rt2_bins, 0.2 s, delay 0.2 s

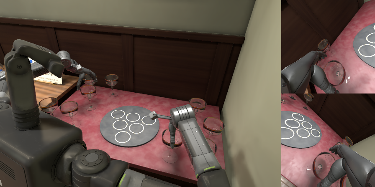R 448 -325 149, 0 0 -100, 94 34 0, 96, tips 15 -17 121, 21 112 122, 4 111 123, -12 112 118, -28 109 99. L 568 278 176, 0 0 -100, -99 17 0, 96, tips 15 19 120, 21 -112 120, 4 -113 122, -13 -114 118, -29 -111 97. Base. Camera -135 -477 742, 74 40 -54, 48 -88 1

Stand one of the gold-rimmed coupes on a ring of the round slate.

0 128 128 125 128 127 128 20 128 125 127 128 128 128 128 126 128 128 124 128 128 127 128 128 128 128 128 128 128 0 128 128 128 128 128 128 128 128 128 128 128 128 128 128 128 128 128 128
